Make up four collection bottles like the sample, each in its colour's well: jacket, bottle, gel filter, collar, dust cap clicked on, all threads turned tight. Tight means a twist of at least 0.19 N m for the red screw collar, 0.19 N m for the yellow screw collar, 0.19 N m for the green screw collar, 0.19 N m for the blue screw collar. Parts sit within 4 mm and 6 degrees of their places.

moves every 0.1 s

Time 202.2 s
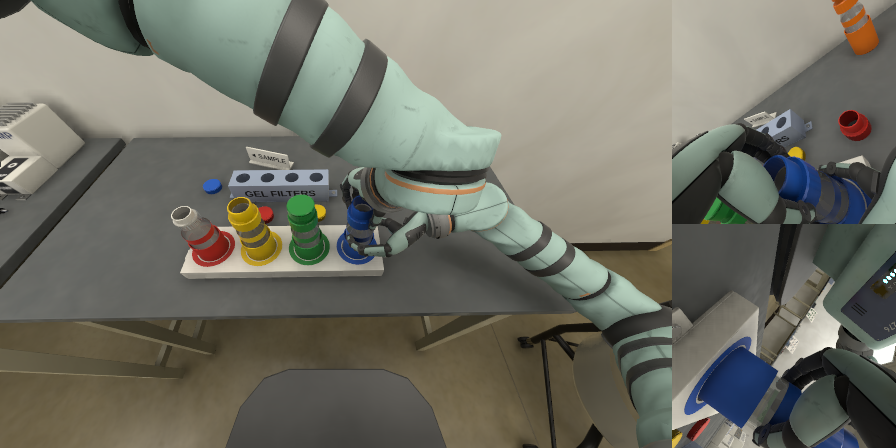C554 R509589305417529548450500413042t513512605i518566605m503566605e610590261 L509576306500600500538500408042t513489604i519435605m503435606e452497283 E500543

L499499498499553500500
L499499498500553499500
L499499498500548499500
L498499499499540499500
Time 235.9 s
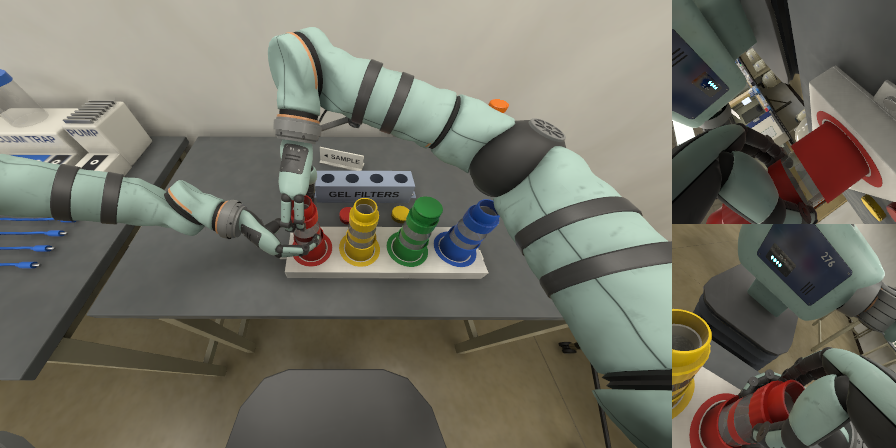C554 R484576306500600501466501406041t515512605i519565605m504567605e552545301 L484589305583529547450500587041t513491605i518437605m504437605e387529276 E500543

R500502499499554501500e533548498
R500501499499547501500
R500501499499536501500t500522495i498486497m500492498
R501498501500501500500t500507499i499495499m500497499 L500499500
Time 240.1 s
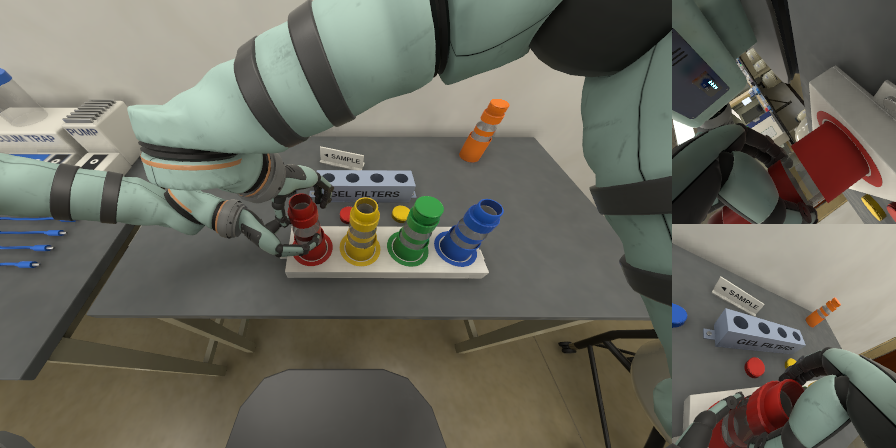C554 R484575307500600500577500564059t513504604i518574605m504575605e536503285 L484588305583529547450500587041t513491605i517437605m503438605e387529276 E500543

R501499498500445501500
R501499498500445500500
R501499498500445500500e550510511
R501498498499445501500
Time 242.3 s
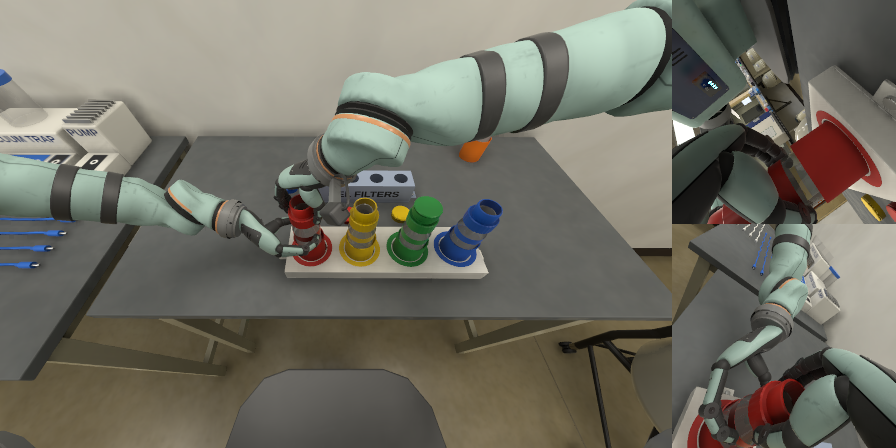C554 R484575306500600500412500547042t513512605i517567605m503567605e576514291 L484589305583529547450500587041t512491605i518438605m504437605e387529276 E500543

Re490472488
R501499498e487472487
Re485473486
Rt501524494i500483497m501491498e488480489
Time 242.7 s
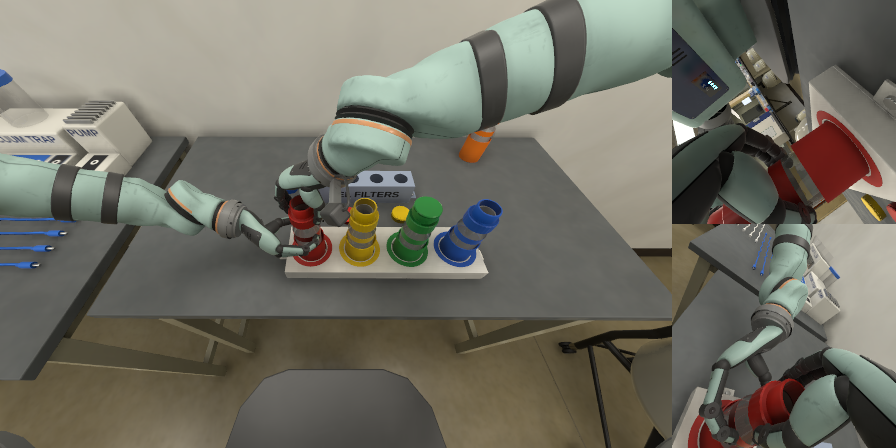C554 R484575306500600500412500547042t513512605i517567605m503567605e571501285 L484589305583529547450500587041t512491605i518437605m504437605e387529277 E500543

Rt500519496i500486498m501492499
hold
hold
Re502506504
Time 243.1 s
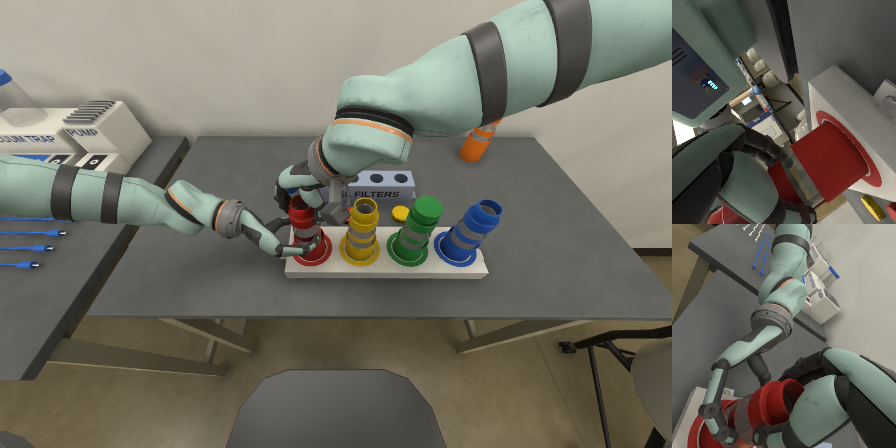C554 R484575306500600500412500548043t513512604i518567605m503568605e570499284 L484589305583529547450500587041t512491605i518437605m504437605e387529276 E500543

Rt500521496i499485498e508519511
Rt501524495i499483497m500491498e512528515
Rt501526494i499481497m501490498e512532516 Lt503466491m499514496
R501499499499504500500t501528493i499481496m501489498e508527513
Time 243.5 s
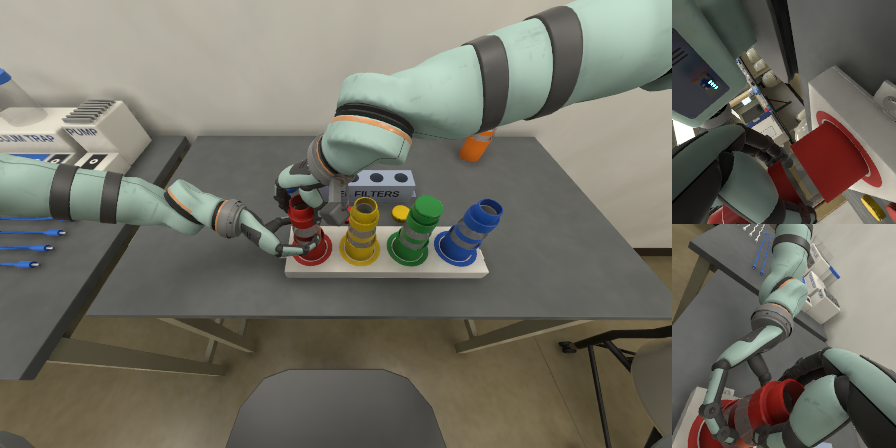C554 R484575305500600500412500548043t513512604i518567605m503568605e575509289 L484589305583529548450500587041t512491605i518437605m504437605e387529276 E500543

R501500499499521500500e495508506
R500500499500539499500
R499499499500550499500
R499500499500556500500
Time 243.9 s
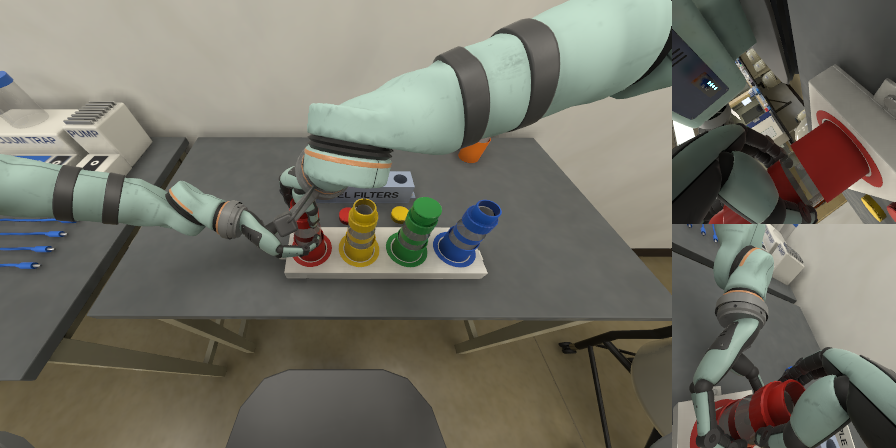C554 R483576306500600499447501585043t511512604i518567605m504568605e567507290 L484589305583529547451500587041t513491605i517437605m503437605e387530277 E500543

R500500500501558500500
R502500500501555499500t505528493
R502499499501541499500
R501499499500527499500
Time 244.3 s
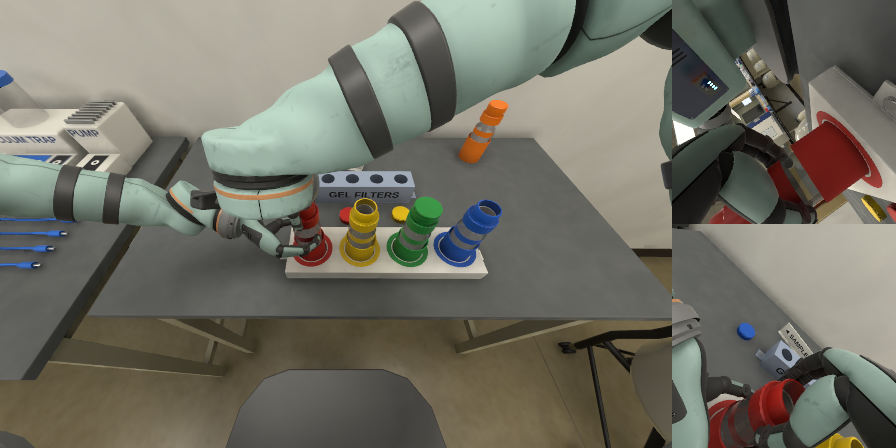C554 R484576307500600500521500598043t512512604i518567605m504568605e547501287 L484589305583529547451500587041t513491605i517437605m503437605e387530277 E500543

R502499499500521500500
R502499499500519500500
R501499498500519500500
R501499498500523500500
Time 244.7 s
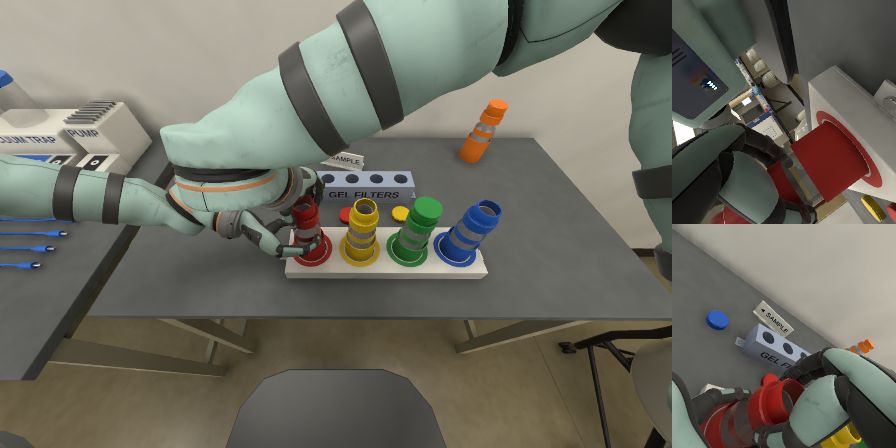C554 R484576307500600500550500587042t513512604i518567605m504567605e540501285 L484589305583529547451500587041t513491605i517437605m503437605e387530277 E500543

R501500499500537500500
R502500499500547500500e473514500
R501499499500539500500
R501499499500526500500
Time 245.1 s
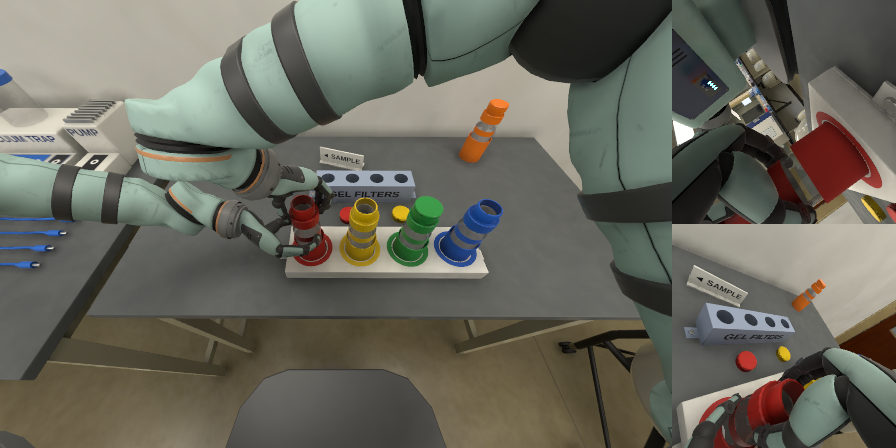C554 R484575307500600500589500545042t513512604i518566605m504567605e531505284 L484589305583529547451500587041t512491605i517437605m503437605e387529276 E500543

R502499499500520500500
R501499498500519500500
R501499498500519501500
R501500499500523501500
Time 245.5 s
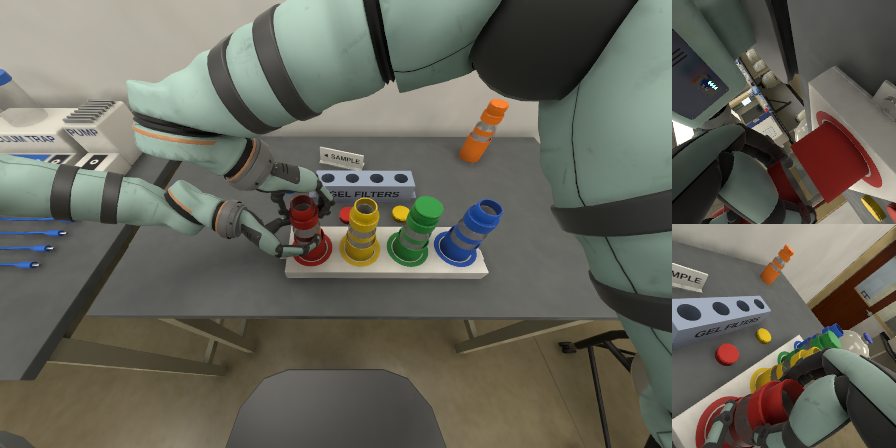C554 R484575306500600500599500516042t513512605i518566605m504567605e527507284 L484589305583529547450500587041t512491605i517437605m503437605e387529276 E500543

R502500499500537501500e496520510
R502500499500551501500
R502500499500556501500
R502500499500557501500
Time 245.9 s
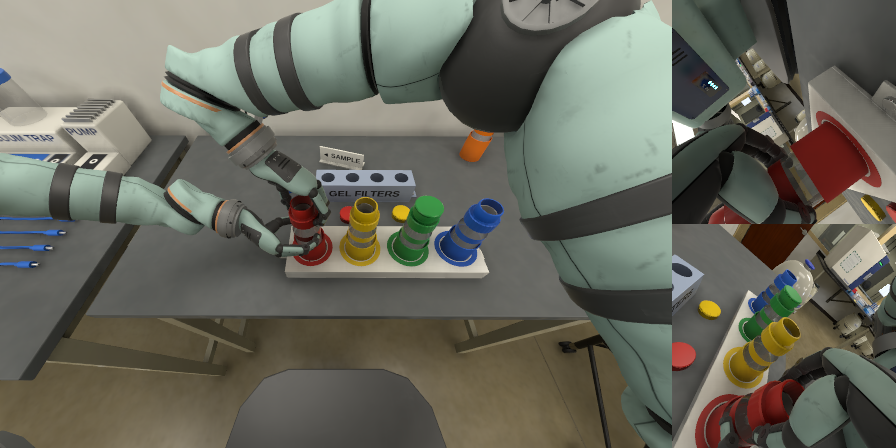C554 R484575306500600500586500448042t513512605i518566605m504567605e528516289 L484588305583529547450500587041t512491605i517437605m503437605e387529276 E500543

R502500498500558500500
R502500498500554500500
R502499499500540501500
R502499499500527501500
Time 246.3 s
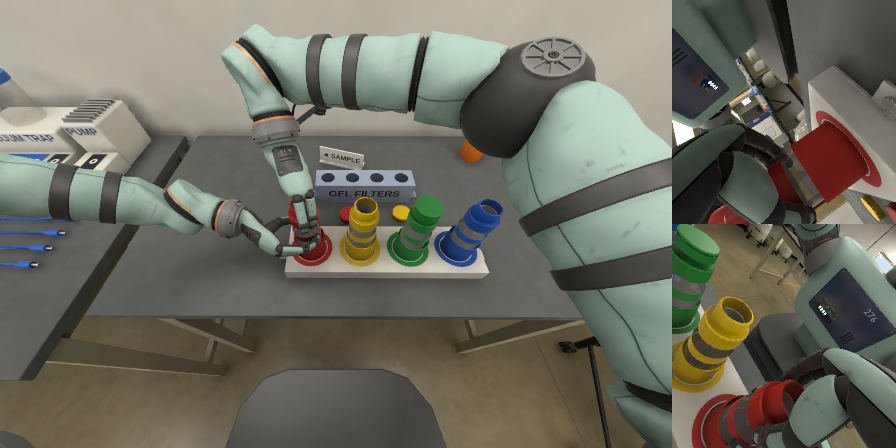C554 R484575306501600500526500403042t513512605i517566605m504567605e540527297 L484588305583529547450500587041t512491605i517437605m503437605e387529276 E500543

R501499499500521501500
R501500498500519500500
R501500498500519500500
R502499499501523501500
